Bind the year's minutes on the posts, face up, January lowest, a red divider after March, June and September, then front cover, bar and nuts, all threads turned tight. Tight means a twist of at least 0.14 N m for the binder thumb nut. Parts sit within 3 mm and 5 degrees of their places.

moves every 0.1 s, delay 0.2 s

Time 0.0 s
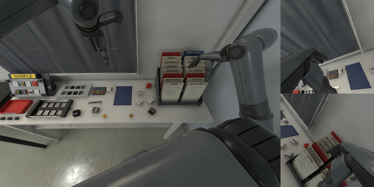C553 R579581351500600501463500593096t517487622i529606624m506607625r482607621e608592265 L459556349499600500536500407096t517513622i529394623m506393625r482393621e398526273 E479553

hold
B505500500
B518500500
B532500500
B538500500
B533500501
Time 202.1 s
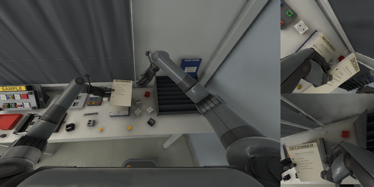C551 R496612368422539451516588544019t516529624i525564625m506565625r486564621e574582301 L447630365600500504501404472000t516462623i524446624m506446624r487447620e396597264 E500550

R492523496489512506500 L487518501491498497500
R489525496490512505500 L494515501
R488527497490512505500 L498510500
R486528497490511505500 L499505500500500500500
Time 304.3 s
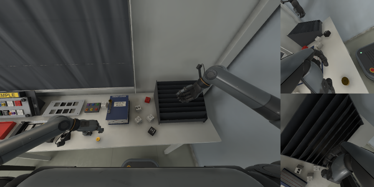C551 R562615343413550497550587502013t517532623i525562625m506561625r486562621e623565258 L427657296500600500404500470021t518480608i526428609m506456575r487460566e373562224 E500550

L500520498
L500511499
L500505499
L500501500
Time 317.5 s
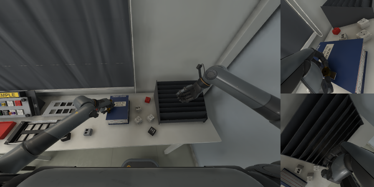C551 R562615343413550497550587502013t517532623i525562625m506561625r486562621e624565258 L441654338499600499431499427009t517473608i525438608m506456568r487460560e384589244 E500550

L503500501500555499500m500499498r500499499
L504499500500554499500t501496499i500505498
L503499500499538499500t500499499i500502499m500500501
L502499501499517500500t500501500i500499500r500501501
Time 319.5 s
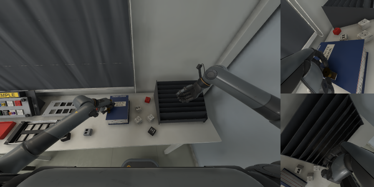C551 R562615343413550497550587502013t517532623i525562625m506561625r486562621e624565257 L441653338500600499447499415016t517476608i526431609m506457575r487460566e387595239 E500550

L498500498500440501500
L499500498500440501500
L501500498500440501500i499505500
L502501497499441501500e555515530
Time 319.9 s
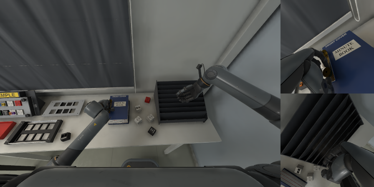C551 R562615343413550497550587502013t517532623i525562625m506561625r486562621e623565258 L440653337501600499529499404016t517476608i526431609m506457575r487460567e411614231 E500550

L502500497499451501500i499505500e533506532
L501499499499472502500i499505500
L500500500499499501500t500499500i500501500
L499500501500530500500t501496499i500503498m500500499r500500499
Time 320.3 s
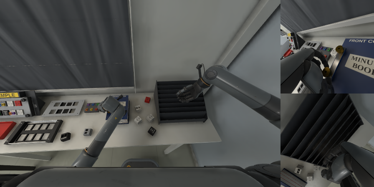C551 R562615343413550497550587502013t517532623i525562625m506561625r486562621e623565257 L440653336501600501590499456013t517476608i525436609m506457575r487460567e432621241 E500550

L498500501500551500500t501493498i500505497m500500497r500500497
L498500501500559500500t500492498i499506497
L498500502501559500500t500492497i500507497m500500497r500500497
L498500503501559500500m500500497r500500497
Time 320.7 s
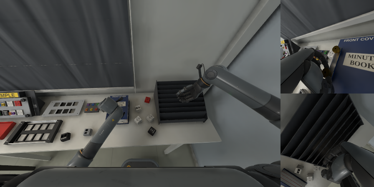C551 R562615343413550497550587502013t517532623i525562625m506561625r486562621e623565258 L440653337500600499571499429010t518474608i525439608m506456573r487460565e423619237 E500550

L499499503501558500500m500500497r500500497e439458503
L499499503501558499500m500500497r500500497
L500499503500556499500
L500499503500552499500m500500497r500499497
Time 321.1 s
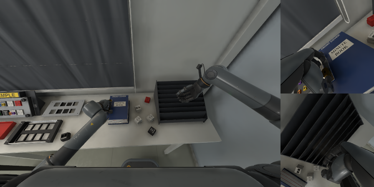C551 R562615343413550497550587502013t517532623i525562625m506561625r486562621e623565258 L441653337499600499492499400009t518473607i525439608m506456569r487460561e398606233 E500550

L500500504500550499500e477458540
L500500504500550499500t499494498m500500497r500499498e492475540
L501499503500551499500e504490540
L502499503500553499500
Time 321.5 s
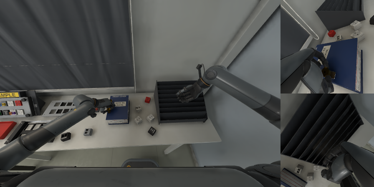C551 R562615343413550497550587502013t517532623i525562625m506561625r486562621e624565258 L441654338499600499424499435008t518472607i525439608m506456566r487459558e382585247 E500550

L504500503500557499500i500506498m500499499r500499499
L504500503500545499500t500497499i500503499r500499500
L504499503499524499500t501500500i500501500m500500501r500500501
L503499503499494500500t500501500i500499500m500501501r500501501
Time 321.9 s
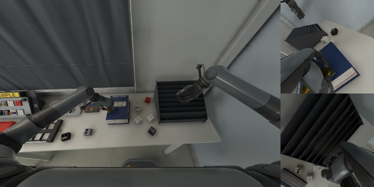C551 R562615343413550497550587502013t517532623i525562625m506561625r486562621e624565258 L442654338499600500400499509009t517472608i525439608m506456564r487458557e386584264 E500550

R501500500 L501500503500465500500t499502500i500499500r500501500
L499500502500449500500t498502500i500498499
L498500500500445500500t498503500i500497499e485501456
L498499500500446500500t499503500e494512455
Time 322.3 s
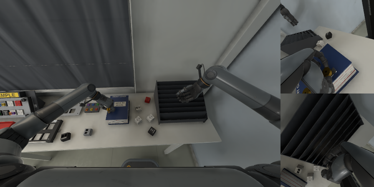C551 R562615343413550497550587502013t517532623i525562625m506561625r486562621e623565257 L442653338499600500400499505011t519474608i525437609m506456565r487459558e386584263 E500550

R500500500 L499499500501447499500t500501499i500497500m500500502r500500502
L499499500501448499500m500500505r500501505e517534458
L499499499501447500500t500499500i500498501m500500506r500501505
L497500498501444501500m500500506r500501506
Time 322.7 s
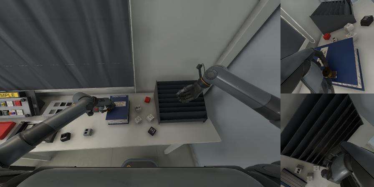C551 R562615343413550497550587502013t517532623i525562625m506561625r486562621e624565258 L441653338500600499427499432016t517477608i526433608m506457565r487459558e383587246 E500550

L497499499501442501500t500499500m500500505
L498499499500441500500r500500503
L499500498500440501500
L500501498500440501500t500497500i500503500m500499501r500500501
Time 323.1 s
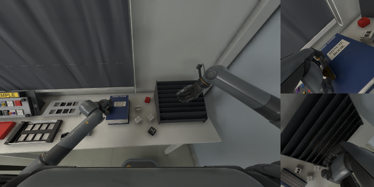C551 R562615343413550497550587502013t517532623i525562625m506561625r486562621e624565258 L440653337501600499499499400016t517476608i526432609m506457573r487460565e401608232 E500550

L501500498500440501500t500496500i499505500e560520525
L503500497499444501500t501500500e543510534
L502500499499463501500i500505500
L501500500500486501500i500505500
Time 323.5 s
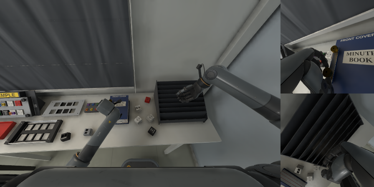C551 R562615343413550497550587502013t517532623i525562625m506561625r486562621e623565258 L440653337502600500576499435014t516475608i526434609m506456575r487460566e427620237 E500550

L499500501500518501500t500499499i500501499
L498499501500545501500t500495499i500502498m500500499r500500499
L498499501500557500500t501493498i500504497m500500497r500500497
L499499502500559500500t501492498i500505498
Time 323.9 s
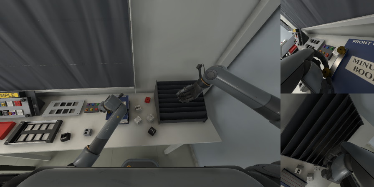C551 R562615343413550497550587502013t517532623i525562625m506561625r486562621e623565257 L440653336500600500588500452013t517476608i525439609m506456575r487460566e430621241 E500550

L500499503501559500500t500494498m500500497r500500497e439468487
L500499503501559499500t500493497i499507497m500500497r500500497
L501499503500558499500m500500497r500500497
L502499503500557499500t501494498m500500497r500500497
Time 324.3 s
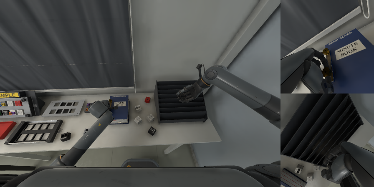C551 R562615343413550497550587502013t517532623i525562625m506561625r486562621e623565258 L440653337499600499522500402009t518473608i525439608m506456572r487460563e406612233 E500550

L502499503500554499500
L502499502500551499500m500500497r500499497
L502500502500550499500e486466540
L502500502500550499500m500500497
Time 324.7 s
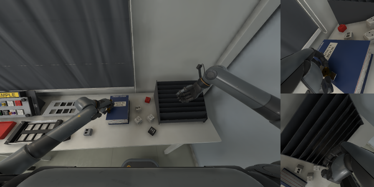C551 R562615343413550497550587502013t517532623i525562625m506561625r486562621e624565258 L441654338499600499442499418009t517472608i525439608m506456568r487460559e385591242 E500550

L503499501500552499500m500500497r500499499
L504500501500556499500
L504500501500553499500t500496498i499505498
L504499501499533499500t500499500i500501500m500500501
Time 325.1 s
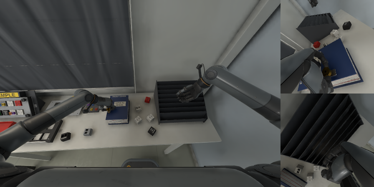C551 R562615343413550497550587502013t517532623i525562625m506561625r486562621e623565258 L441653338499600500402499479009t517472608i525439608m506456564r487459557e382581259 E500550

L503499501499507500500t500501500i500499500r500501501
L501500501500476500500t500502500i500499500
L499500501500453500500t499502500i500498500m500500501
L497499500500445500500t499503500i500498500
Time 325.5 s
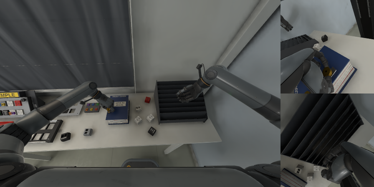C551 R562615343413550497550587502013t517532623i525562625m506561625r486562621e624565257 L442653338499600500403500526010t518473608i525437609m506456564r487458557e388583269 E500550

L498499499500446499500t500503500i500497500e490506456
L499499499501448499500e500519456
L499499500501449499500t501500500i500497500m500501504r500500503
L499499500501449499500t500499500m500500506r500501506e523541460
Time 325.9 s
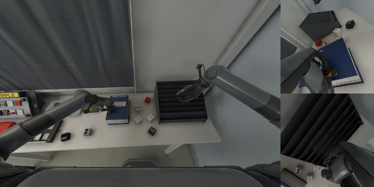C551 R562615343413550497550587502013t517532623i525562625m506561625r486562621e624565258 L441653338499600499411499454015t517477608i526435609m506456565r487459558e382582253 E500550

L499499499501448500500m500500506
L498499499501445501500i500499500m500500505r500500505
L498499499500442501500
L498500498500440500500m500500502r500500502
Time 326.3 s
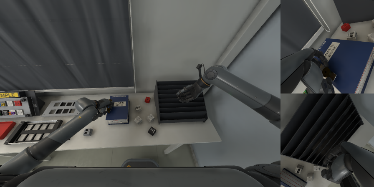C551 R562615343413550497550587502013t517532623i525562625m506561625r486562621e624565257 L441653338501600499466499406016t517477608i526432609m506456571r487460563e390598236 E500550

L499500498500441501500r500500501
L501500498500441501500t500495499i499505500m500500501r500500501e560525519
L502500498500440501500m500500501
L502500498500450501500t501500500i499505500
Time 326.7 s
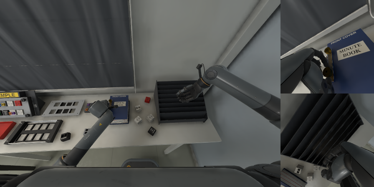C551 R562615343413550497550587502013t517532623i525562625m506561625r486562621e623565258 L440653337501600499549499413016t517476608i526431609m506456574r487460566e415616233 E500550

L502499499500472501500t501501500i499505500
L501500500499488501500i500502500
Lt501497499i500502499
Lt501494498i500504497m500500497r500500497
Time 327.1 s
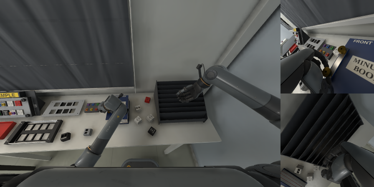C551 R562615343413550497550587502013t517532623i525562625m506561625r486562621e623565257 L440653336501600501593500463013t517475608i525437609m506456575r487460566e435621242 E500550

Lt501495498i500503498
Lt500497499m500500497r500500497
Lm500500497r500500497
L499499500m500500497r500500497
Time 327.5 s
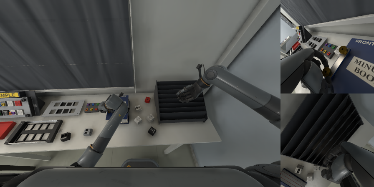C551 R562615343413550497550587502013t517532623i525562625m506561625r486562621e623565258 L441653336500600500594500466011t517474607i525437609m506456572r487460564e436621243 E500550

L498499501m500500497r500500497
L498500501
Lt500497498i500505498m500500497r500499497
Lt500496498m500500497
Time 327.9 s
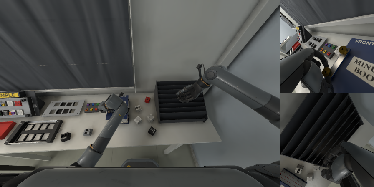C551 R562615343413550497550587502013t517532623i525562625m506561625r486562621e623565257 L441653336500600500594500466010t517473608i525437609m506456569r487460561e436621243 E500550

Lt500495497i499506497m500500497r500499498
L498500501500503500500t501494497i500506497m500499498r500499499
L497500502501522500500m500499498r500499499e475497487
L496499502501544500500r500499499
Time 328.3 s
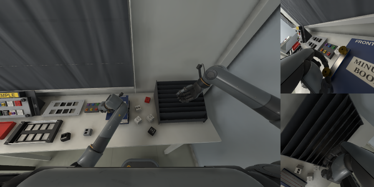C551 R562615343413550497550587502013t517532623i525562625m506561625r486562621e623565257 L440653336500600500594500466010t516473608i525437609m506456565r487459558e436621243 E500550

L496499502500556500500
L497499503500559500500e440478478
L498499504501559499500
L499499504501559499500
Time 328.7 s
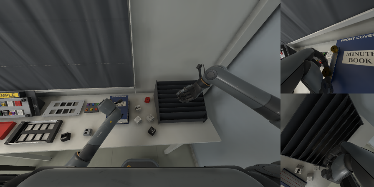C551 R562615343413550497550587502013t517532623i525562625m506561625r486562621e623565258 L440653337500600499563500422010t517473608i525438608m506455563r486457557e420618235 E500550

L500499504501558499500e439453511
L501499504500557499500e443446525
L501499503500554499500
L501499503500551499500
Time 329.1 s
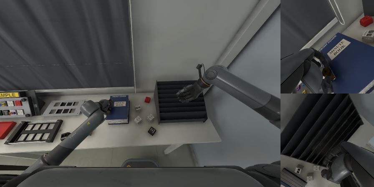C551 R562615343413550497550587502013t517532623i525562625m506561625r486562621e623565258 L440653338499600499481499402010t517473607i525438608m506455563r486457556e395603234 E500550

L501500502500550499500e484464539
L502499502500550499500
L502499501500552499500
L503499501500555499500
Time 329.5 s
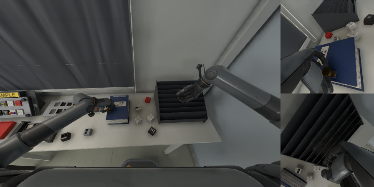C551 R562615343413550497550587502013t517532623i525562625m506561625r486562621e624565258 L441654338499600500418499443010t517472607i525437608m506455563r486457556e381583250 E500550

L504499501500553499500t500497499i500505498
L504499501499535499500t500499500i500502500
L502499501499510500500t500501500i500499500
L500499500500479500500t500502500
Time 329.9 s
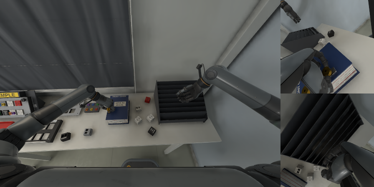C551 R562615343413550497550587502013t517532623i525562625m506561625r486562621e624565257 L442653338500600501401500517010t517472607i525437608m506455563r486457556e387583266 E500550

L498500500500455500500t500502500i500498500
L497500499499447500500t500503500i500497500
L497499499500447500500e490506457
L498499500501449500500e499517456
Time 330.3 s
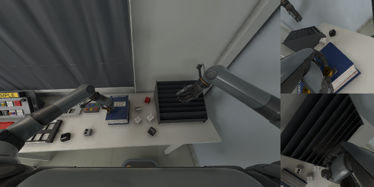C551 R562615343413550497550587502013t517532623i525562625m506561625r486562621e623565257 L441653338499600500400499495012t517474608i526436608m506455563r486457556e384583262 E500550

L499500500501450499500i500498500m500501505r500501504
L499499499501450499500m500502507r500501505e520537461
L498500498500448500500m500501507r500501505
L498500498500446501500m500500506r500501505
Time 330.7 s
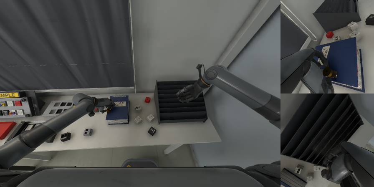C551 R562615343413550497550587502013t517532623i525562625m506561625r486562621e623565257 L440653338500600499431499427016t517476608i526433608m506456565r487458557e383588245 E500550

L498500499501444501500r500501505
L498500498501441501500m500499503
L499501497500440501500
L501500498499440501500i500503500r500500501e562526518
